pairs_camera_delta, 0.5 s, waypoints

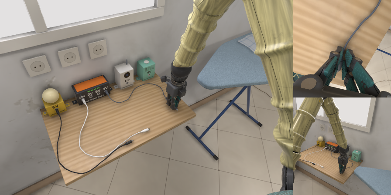R 130 29 971, -5 67 74, 80 -41 43, 10. Camera 752, 6 -68 -73

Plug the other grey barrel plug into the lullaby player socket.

position x=-4 y=-39 z=-27 rotation rx=+1.9 ry=-23.1 rz=-25.8 grip=-10
